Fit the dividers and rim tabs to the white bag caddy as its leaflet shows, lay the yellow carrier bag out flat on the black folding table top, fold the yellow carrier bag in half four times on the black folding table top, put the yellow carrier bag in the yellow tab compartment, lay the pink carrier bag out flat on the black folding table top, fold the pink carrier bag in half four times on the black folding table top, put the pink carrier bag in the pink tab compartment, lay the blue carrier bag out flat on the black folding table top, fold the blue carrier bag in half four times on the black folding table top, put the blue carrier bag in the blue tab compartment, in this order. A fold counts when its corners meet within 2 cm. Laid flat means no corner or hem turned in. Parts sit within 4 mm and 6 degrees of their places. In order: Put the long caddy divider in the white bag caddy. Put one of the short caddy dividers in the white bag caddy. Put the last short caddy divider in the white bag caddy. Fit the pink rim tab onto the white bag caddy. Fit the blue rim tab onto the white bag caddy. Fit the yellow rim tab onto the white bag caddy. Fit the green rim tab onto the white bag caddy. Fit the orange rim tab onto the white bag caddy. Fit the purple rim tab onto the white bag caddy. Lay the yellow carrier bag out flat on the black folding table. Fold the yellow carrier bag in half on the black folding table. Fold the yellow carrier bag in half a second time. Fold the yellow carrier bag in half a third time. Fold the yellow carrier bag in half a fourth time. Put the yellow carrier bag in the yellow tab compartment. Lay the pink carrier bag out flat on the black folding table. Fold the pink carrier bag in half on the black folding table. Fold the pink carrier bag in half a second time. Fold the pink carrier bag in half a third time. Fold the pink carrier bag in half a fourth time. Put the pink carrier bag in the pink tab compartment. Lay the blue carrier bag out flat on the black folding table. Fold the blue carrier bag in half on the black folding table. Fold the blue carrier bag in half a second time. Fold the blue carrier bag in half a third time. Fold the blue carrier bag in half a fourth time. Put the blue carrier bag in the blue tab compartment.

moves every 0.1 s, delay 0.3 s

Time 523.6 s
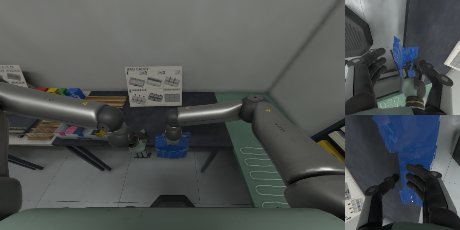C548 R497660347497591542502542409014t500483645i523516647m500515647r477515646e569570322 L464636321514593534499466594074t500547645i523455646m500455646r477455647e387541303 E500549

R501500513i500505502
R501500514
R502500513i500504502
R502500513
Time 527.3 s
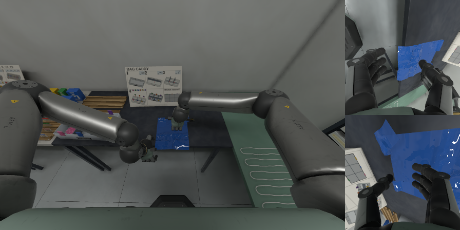C548 R504650367491588547501548412046t500468645i523531647m500531646r477531647e578564322 L472648322514586549499450587074t500547645i523455646m500455646r477455647e398552311 E500549

R517501453504498503500 L506519502510500500500e516516503
R517503452504498503500 L505518502509500500500
R514507457506498502500 L505514503507500500500
R511513462508499501500 L504511505505500500500
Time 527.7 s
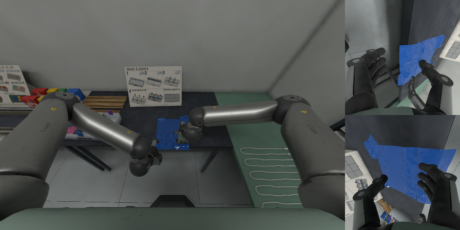C548 R510651349486584552501553415069t500456645i523543647m500543646r477543647e591566317 L476658323513578561499438579074t500547645i523455646m500455646r477455647e409564316 E500549

R505521472510501500500 L503508507503500500500
R500527482511502498500 L503507507
R501525493509502497500 L502508505
R503520504506501498500 L500509502
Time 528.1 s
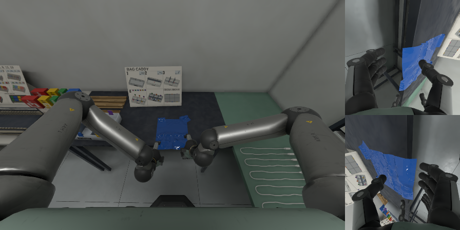C548 R517656329482577561501562421074t500454645i523545647m500545646r477545647e601573311 L478665326513570570499429571074t500547645i523455646m500455646r477455647e418566319 E500549

R502516507503500499500 L499508500
R502515504501500500500 L500507499
R502513500 L501506498
R501511499 L501505498
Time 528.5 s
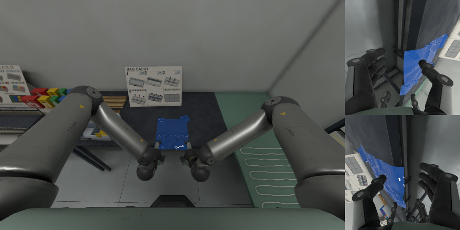C548 R518666328485570570501571429074t500453645i523545647m500545646r477545647e587569318 L479669328513570570499429571074t500547645i523455646m500455646r477455647e427562321 E500549

R500507499 L500504498
hold
Lt500497500
Lt500495500
